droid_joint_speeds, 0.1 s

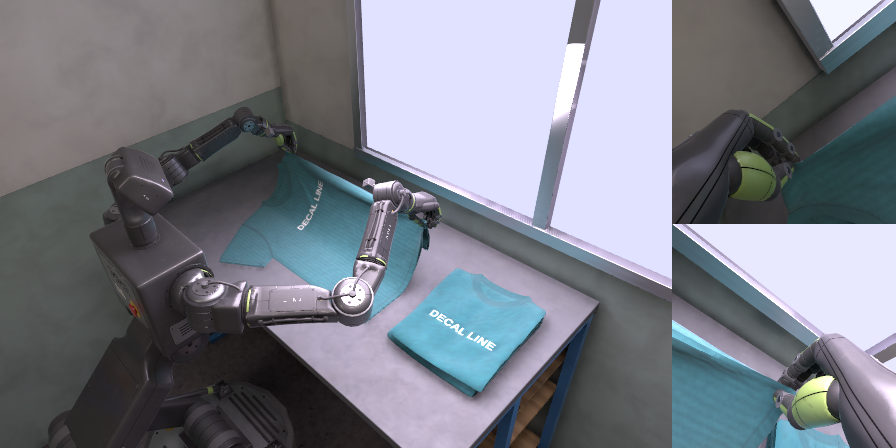R joints 83 45 -62 78 55 -70 31, 669 -306 185, 20 -1 -98, 98 -4 20, 0, tips 15 45 122, 16 60 125, 4 57 125, -12 52 122, -28 53 109. L joints 83 43 -59 71 59 -67 21, 684 312 187, 20 -2 -98, -98 4 -20, 0, tips 17 -50 120, 26 -55 125, 5 -54 125, -12 -50 122, -27 -51 109. Torso joints 290. Base. Camera -240 -1030 1061, 51 62 -60, 73 -68 -7

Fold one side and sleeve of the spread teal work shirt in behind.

[-0.02, 0.03, -0.06, 0.03, 0.00, 0.06, 0.04, 1.00, 0.000, 0.000, 0.000, 0.000, 0.000, 0.000, 0.000, 0.000, 0.000, 0.000, 0.000, 0.000, 0.000, 0.000, 0.000, -0.04, 0.04, -0.07, 0.04, 0.01, 0.08, 0.05, 1.00, 0.000, 0.000, 0.000, 0.000, 0.000, 0.000, 0.000, 0.000, 0.000, 0.000, 0.000, 0.000, 0.000, 0.000, 0.000, 0.065, 0.000, 0.000, 0.00]
